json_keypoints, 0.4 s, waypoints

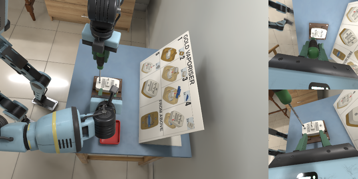R 570 47 94, -30 76 -58, 93 36 0, 42. L 511 97 231, 0 -1 -100, 98 20 -1, 29. Camera 689 -266 758, -3 49 -87, 91 38 18
{"right": {"points": [605.9, -44.3, 162.9, 541.4, 35.7, 93.6, 598.9, 58.2, 93.5]}, "left": {"points": [511.4, 98.2, 351.2, 534.7, 102.4, 231.0, 486.9, 92.4, 231.3]}}

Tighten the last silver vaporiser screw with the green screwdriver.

{"right": {"points": [605.7, -44.0, 162.6, 541.1, 36.0, 93.3, 598.6, 58.4, 93.2]}, "left": {"points": [508.9, 97.0, 352.4, 512.3, 105.3, 232.3, 504.2, 86.6, 232.5]}}
